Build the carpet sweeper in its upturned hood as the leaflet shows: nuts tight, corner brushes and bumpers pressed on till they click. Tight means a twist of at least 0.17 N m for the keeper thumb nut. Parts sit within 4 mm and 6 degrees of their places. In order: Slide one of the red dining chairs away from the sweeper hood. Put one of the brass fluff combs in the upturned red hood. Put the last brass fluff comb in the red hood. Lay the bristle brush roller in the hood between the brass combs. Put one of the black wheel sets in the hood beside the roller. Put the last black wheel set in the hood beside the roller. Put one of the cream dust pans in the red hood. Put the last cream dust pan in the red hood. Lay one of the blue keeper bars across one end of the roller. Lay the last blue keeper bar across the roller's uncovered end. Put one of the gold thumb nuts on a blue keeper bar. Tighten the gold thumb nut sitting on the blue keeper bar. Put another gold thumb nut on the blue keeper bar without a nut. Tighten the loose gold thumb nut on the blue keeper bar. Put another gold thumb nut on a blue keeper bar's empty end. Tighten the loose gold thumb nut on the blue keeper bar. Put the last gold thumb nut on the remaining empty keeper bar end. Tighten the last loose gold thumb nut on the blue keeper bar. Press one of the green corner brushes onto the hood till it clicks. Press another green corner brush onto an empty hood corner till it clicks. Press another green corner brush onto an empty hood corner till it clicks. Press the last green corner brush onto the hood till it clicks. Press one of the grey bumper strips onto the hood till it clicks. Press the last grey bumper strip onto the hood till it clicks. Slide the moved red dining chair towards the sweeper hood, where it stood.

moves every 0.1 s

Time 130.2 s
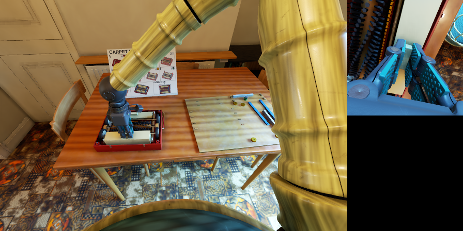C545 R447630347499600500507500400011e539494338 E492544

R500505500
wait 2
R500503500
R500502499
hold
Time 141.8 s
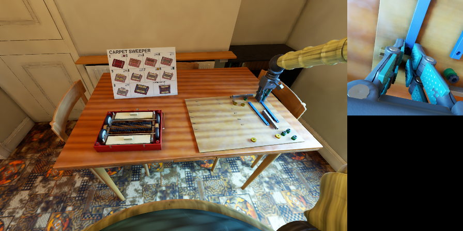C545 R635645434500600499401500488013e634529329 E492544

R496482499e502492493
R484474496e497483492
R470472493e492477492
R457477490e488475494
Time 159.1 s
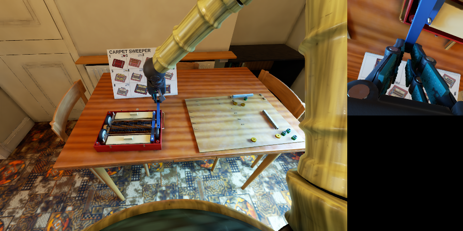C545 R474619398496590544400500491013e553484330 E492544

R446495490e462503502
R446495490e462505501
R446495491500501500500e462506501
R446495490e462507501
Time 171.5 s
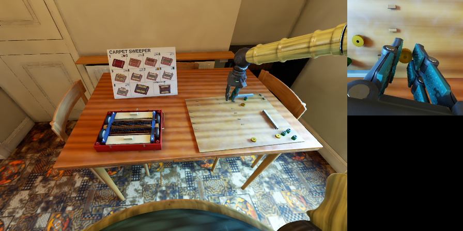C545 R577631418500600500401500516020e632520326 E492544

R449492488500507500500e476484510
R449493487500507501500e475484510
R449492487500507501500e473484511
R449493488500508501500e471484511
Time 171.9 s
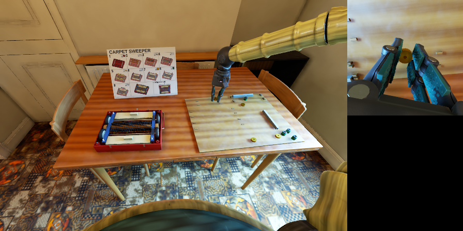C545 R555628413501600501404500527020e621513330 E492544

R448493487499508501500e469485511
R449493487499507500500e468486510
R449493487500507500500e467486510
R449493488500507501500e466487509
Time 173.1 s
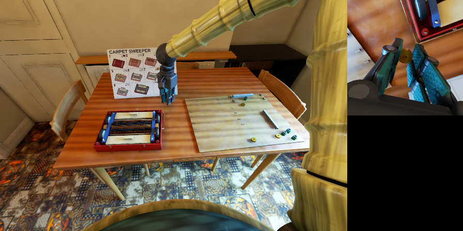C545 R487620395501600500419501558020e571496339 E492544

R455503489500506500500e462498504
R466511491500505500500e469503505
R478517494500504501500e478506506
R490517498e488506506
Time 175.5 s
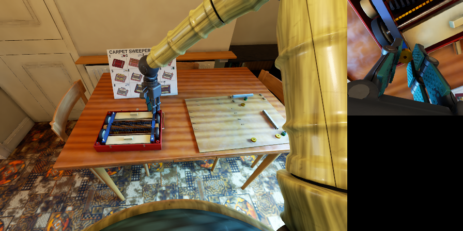C545 R471630390500600500424500565020e554498343 E492544

R500504500
R500504500
R500504500
R500504499
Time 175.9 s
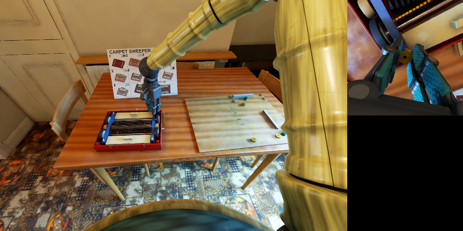C545 R471632390500600500424500565020e554499343 E492544

R500503500
R500500500
hold
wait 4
R500500500500500500510
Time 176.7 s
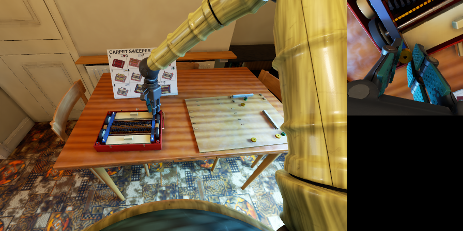C545 R471632390500600500424500565020e553499343 E492544

R500500500500500500509
hold
hold
hold
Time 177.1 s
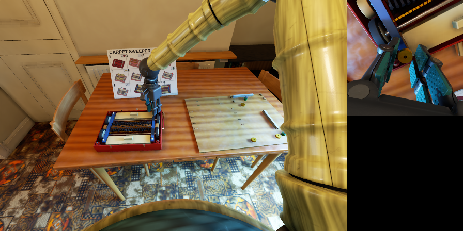C545 R472632390500600500424500565029e554499343 E492544

R500496500
R500493500501500500487
R500494500
R500497500
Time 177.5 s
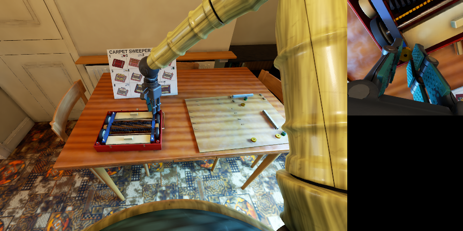C545 R472630390500600501424500565016e554498342 E492544

hold
hold
hold
R499500499
R497502495503500503500
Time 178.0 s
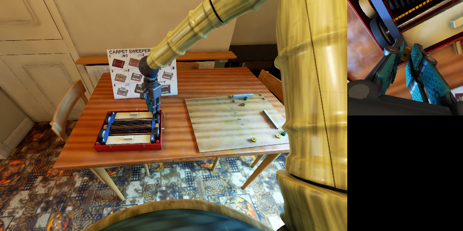C545 R471630390499600501424499565016e554498342 E492544

R493504490506500507500
R490505487502500503500
R488506488495500495500
R493506498492500491500
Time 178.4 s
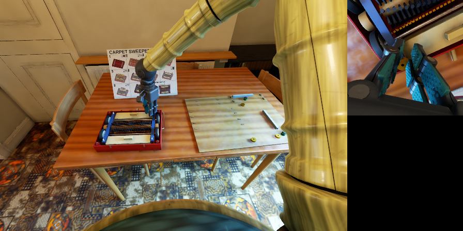C545 R468630386501600501424500565016e551495340 E492544

R502505507491500490500e490519514
R512504516493500494500
R519505522
R520506519502500503500
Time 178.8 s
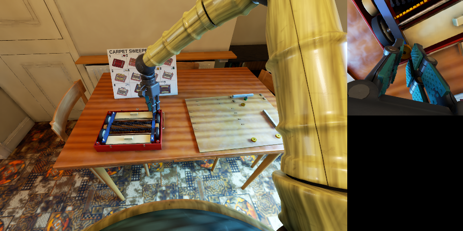C545 R472630392507600494424509564016e550501345 E492544

R517506513507500507500
R508505503509500509500
R498504493509500509500
R488504484506500506500e498489492
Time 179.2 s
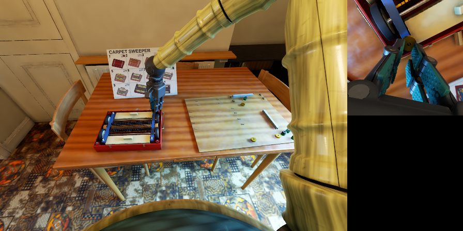C545 R474630393493600506424491564016e558497342 E492544

R481504478e487492495
R480505481498500497500e478498500
R484506486493500492500
R493506497491500490500
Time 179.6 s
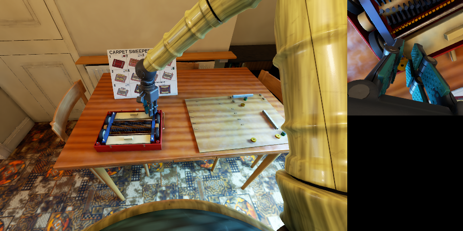C545 R468631386501600501424500565016e551496341 E492544

R502505508491500490500
R512504516493500494500
R519505521
R521505519502500503500e522507504
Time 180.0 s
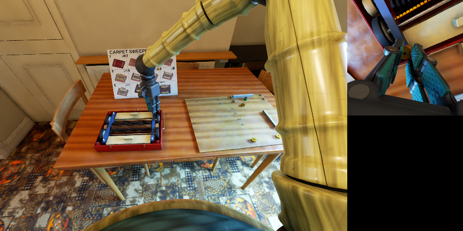C545 R472630392507600494424509564016e550501345 E492544

R517506514507500507500e526500499
R507505503509500509500
R498504494509500510500
R489504485506500507500
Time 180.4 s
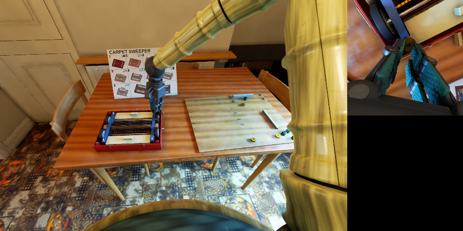C545 R474630393493600506424491564016e558498343 E492544

R482504478
R479505480498500497500
R484506486493500492500
R493506499491500491500e484516513
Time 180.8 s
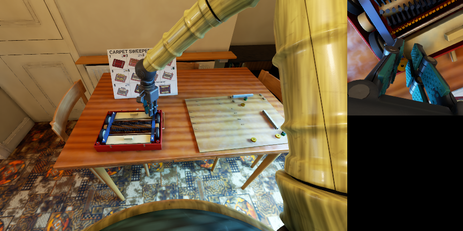C545 R468631386501600501424500565016e550495341 E492544

R503504508491500491500e492519515
R512504517493500494500
R519505521
R520505520502500503500
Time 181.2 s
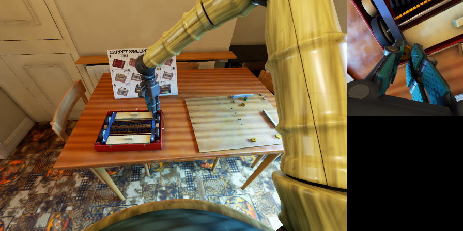C545 R472631392507600494424509564016e550501345 E492544

R517505514507500507500
R509505503509500509500
R499504493509500509500e514489491
R490504485506500506500
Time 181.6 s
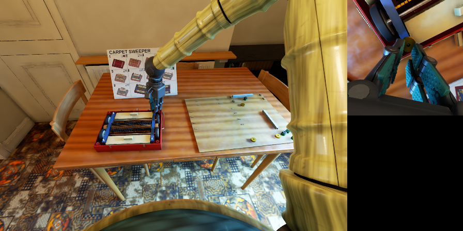C545 R474631392494600506424491564016e558498343 E492544

R482504479
R480505480498500497500
R484505486493500493500
R494505498491500491500
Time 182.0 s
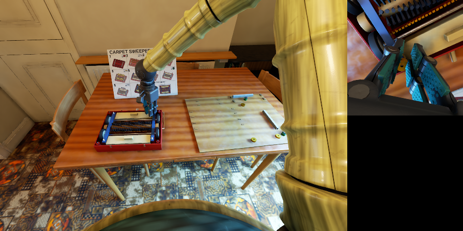C545 R468631385501600501424500565015e551496341 E492544

R504504508491500491500
R513504516493500494500e503518514
R519504522e513514511
R521505521502500503500e519506504
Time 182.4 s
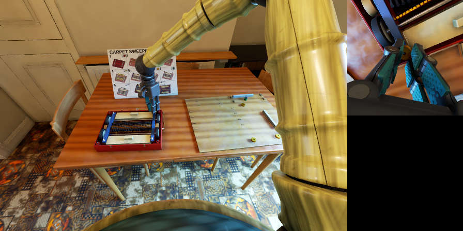C545 R472631392507600494424509564016e550501345 E492544

R518505514506500507500e525499498
R509505503509500509500e521493494
R499504493509500510500
R489503485506500507500
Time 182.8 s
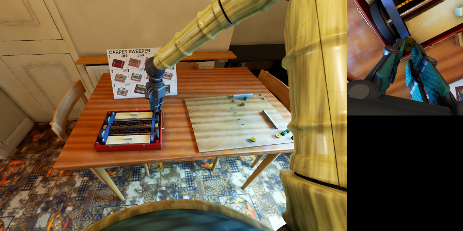C545 R474631392493600506424491564016e559498343 E492544

R481504479
R480505481498500496500
R484506486493500492500
R490505493494500494500
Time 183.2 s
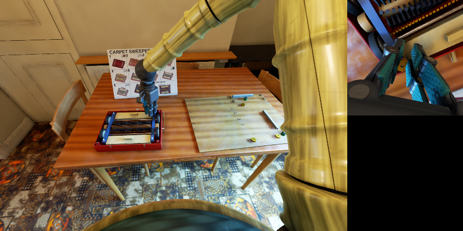C545 R468631385500600501424499565016e551496341 E492544

hold
R499504499499500501500
hold
R500504500
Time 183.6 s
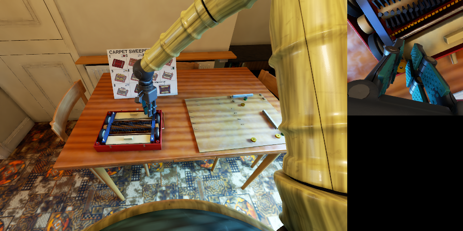C545 R467631385501600501424500565015e548496341 E492544

R503504504496500497500e503511509
R506503510492500493500
R514503518493500494500
R520504522
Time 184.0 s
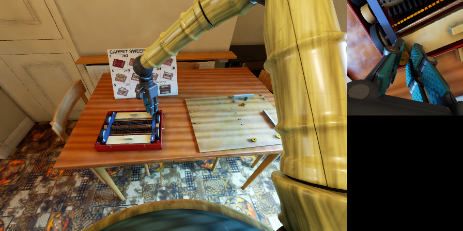C545 R471631390508599494424510564016e549500344 E492544

R521505519502500503500
R517505515507501508500
R508505504509500510500e523493494
R499503494509500510500e515490491
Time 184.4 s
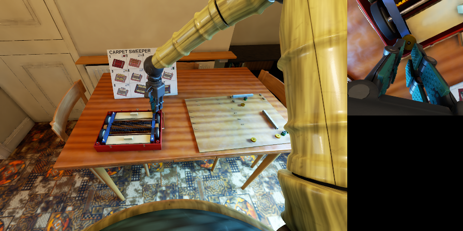C545 R475631394496600503424495564015e557500344 E492544

R489503485506500507500e500488491
R481503479e486490493
R480504481498500497500e479498499
R485506487493500492500
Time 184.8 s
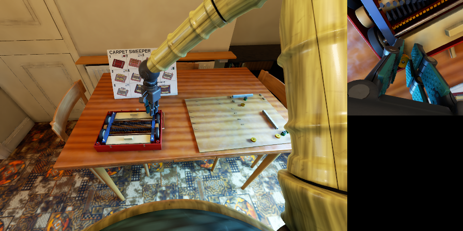C545 R469631386497600504424495564016e554496341 E492544

R494505498491500490500
R503503507491500490500
R512503515493500494500
R520504523
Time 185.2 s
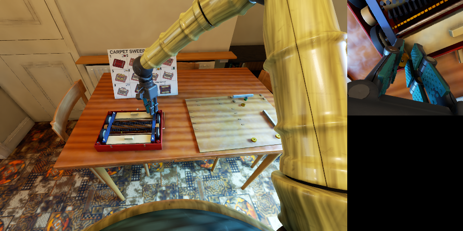C545 R470631390508599494424510564016e549500345 E492544

R522504522502500503500e522506505
R518505516507501507500e527499499
R510503505509501510500
R502503496509500510500
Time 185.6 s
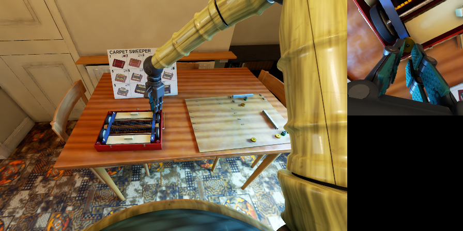C545 R474631394496600503424495565015e557500344 E492544

R491503488507500506500
R482503479503500502500
R479504479498500497500
R484505485493500493500e479509507
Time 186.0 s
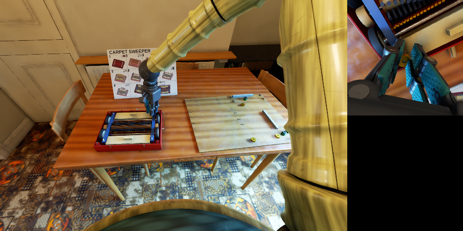C545 R469631387497600505424495565016e553495341 E492544

R492505497491500490500e484515512
R500504506490500491500e489519515
R507503511492500494500e498516512
R512503513496500497500e505510508
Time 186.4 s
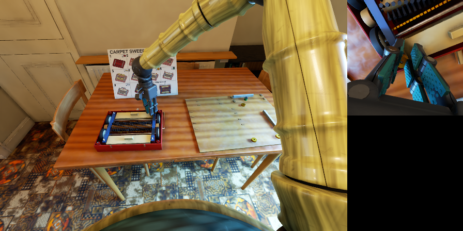C545 R469631388509599493424511564015e548501345 E492544

R512501510502500503500
R508499505507500508513
R505498501506500507500
R502498501503501503500
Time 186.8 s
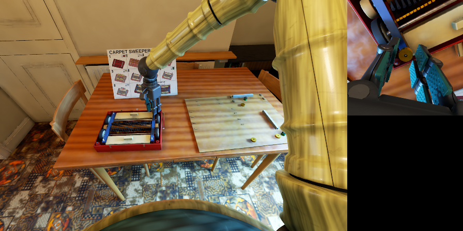C545 R471631390501600500423501564029e553499344 E492544

hold
hold
R501502500
R501506500
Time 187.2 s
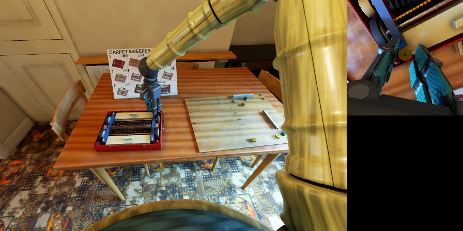C545 R472632390501600500424500565029e553499343 E492544

R500506500
hold
R500501499500500500471
hold
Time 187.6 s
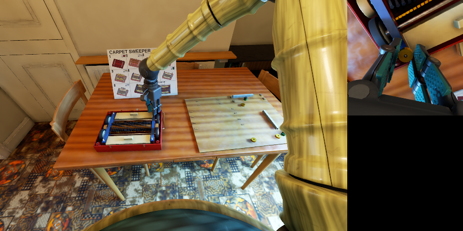C545 R472633390501600500424500565022e553499344 E492544

hold
hold
hold
hold
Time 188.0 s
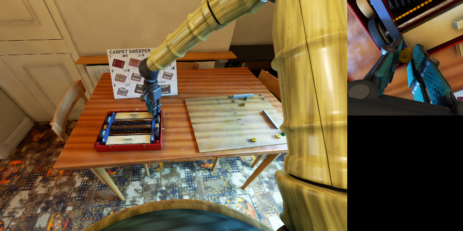C545 R472633390501600500424501564021e553499344 E492544

R500500500500506500500
R500500500500511501500
R500500500500513500500e495497497
R500500500500496499500
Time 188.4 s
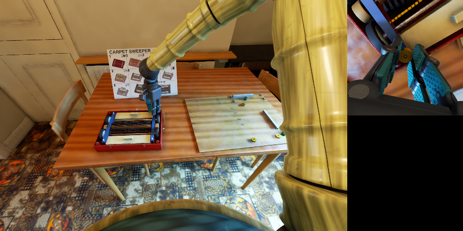C545 R472632390501600500431500572021e552498343 E492544

hold
hold
hold
hold
R500500500500500500510
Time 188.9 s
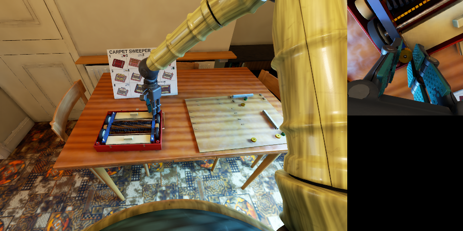C545 R472632390501600500426501567020e553499343 E492544

R500500500500500500508
hold
hold
R500495500
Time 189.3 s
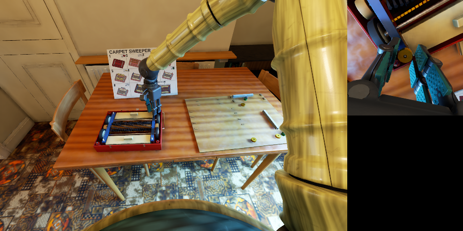C545 R472633390501600500426501567029e553499343 E492544

R500488499
R507481497500499500500
R518478494500498500503
R530480491500498500504e532485486
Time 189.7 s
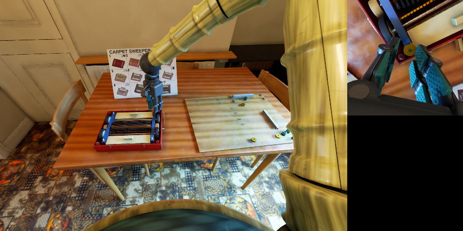C545 R476625389501600500425501566030e558494340 E492544

R541488487500498500500e539488486
R548496485500498500500e542490485
R549501485500498500500e541492484
R549503485500498500504e539494484
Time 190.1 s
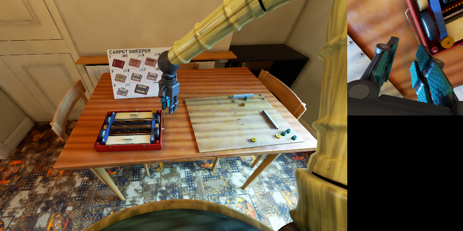C545 R495623383500600501423500563033e576490333 E492544

R549503485e539496483
R549503485500498499500e540497482
R549503485499498499500e540499482
R549503485499498500503e540499480
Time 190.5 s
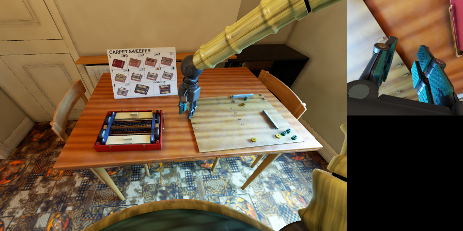C545 R517624377500600500421500561037e594489325 E492544

R549503485500498499500e540500477
R549503484500498499500e540502476
R549503485500498499500e540504474
R549502485500498499504e540505473
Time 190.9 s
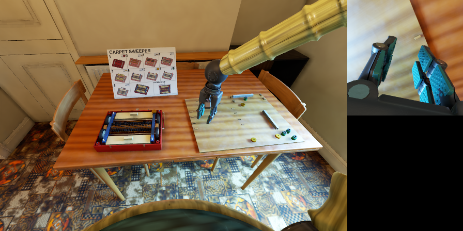C545 R539625370499600501419499559040e613490314 E492544

R549502485500498499500e539506471
R549503485e539508469
R549503485499498499500e538510468
R550503486499498499503e536510466
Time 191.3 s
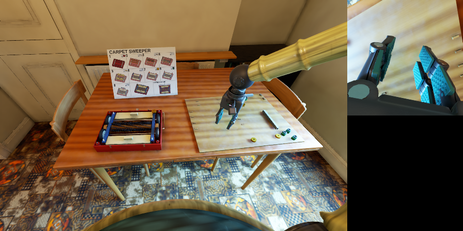C545 R561627363499600500417499556044e632494301 E492544

R550502486500498499500e535511464
R549503485e533512462
R549504485500499498500e529512462
R545506487500498498503e508495471
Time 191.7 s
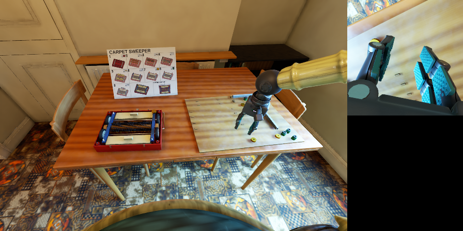C545 R583628357499600501416499554047e648500284 E492544

R537508490e477467488
R526508493499499498500e465460501
R514507496e473476508
R506506498500500499500e486490507
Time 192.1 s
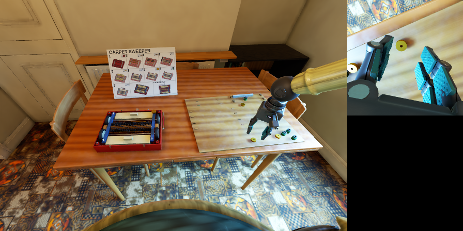C545 R595632354500600500415500553050e639489281 E492544

Re494496504
hold
hold
R498499500
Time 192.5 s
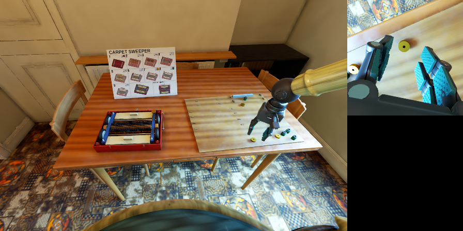C545 R596633353499600500415499553050e637488282 E492544

hold
hold
hold
hold
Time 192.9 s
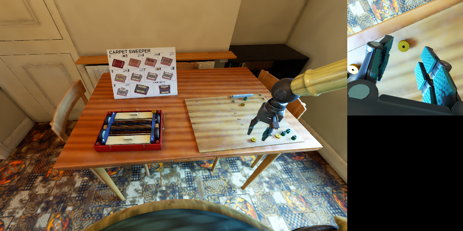C545 R596633354500600500415500553050e637488282 E492544

R499499500
hold
hold
R500507500500500500491
R501515499500501500486
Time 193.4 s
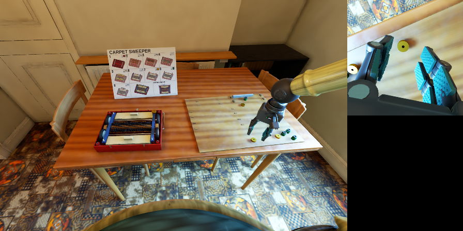C545 R596634354500600500415500553045e637489284 E492544

R502520499
R501519499e498507516
R500516500e499507513
R500512500e498505511
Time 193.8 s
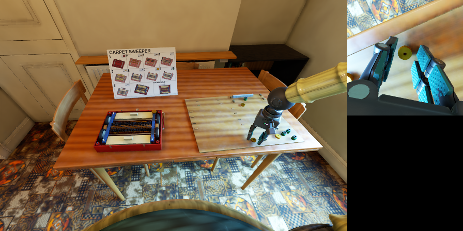C545 R596643354500600500416500553036e636491290 E492544

R500506500e499502505
Re499501502
hold
R499500499500500499464
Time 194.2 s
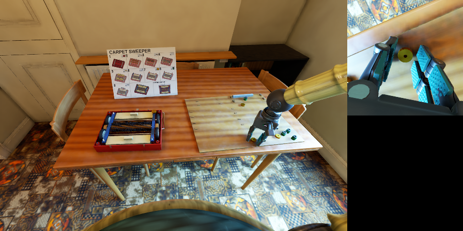C545 R597644354500600500416500553036e635491291 E492544

hold
R499499500500500500500
hold
hold
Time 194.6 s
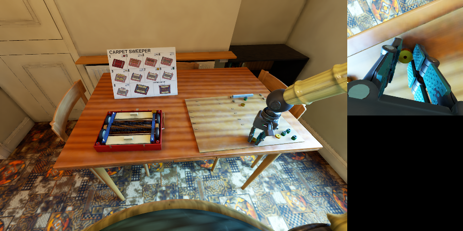C545 R596644353500600500416500553021e635491292 E492544

hold
R499492500500499500500e504500492
R498484500500497500500e506498486
R490477501500492500500e504496485
